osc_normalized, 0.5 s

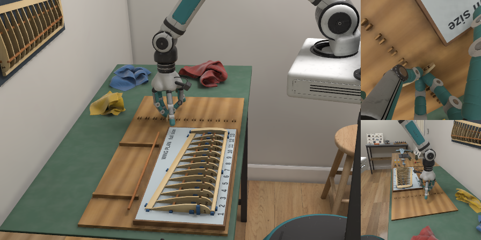R 573 154 46, -1 7 -100, 98 20 0, 2, tips 0 -8 146, 105 -34 136, 6 7 147, -6 7 147, -105 -34 136. Base. Camera -86 1622 840, 34 -82 -46, -93 -36 -5

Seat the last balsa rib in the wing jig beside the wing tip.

[-0.123, 0.046, 0.292, -0.003, 0.006, 0.403, 1.00, 0.000, -0.006, 0.002, -0.059, 0.017, 0.033, 0.000, 0.000, 0.000, 0.000, 0.000, 0.000, 0.059, 0.017, 0.033, 0.000, 0.000, 0.000]
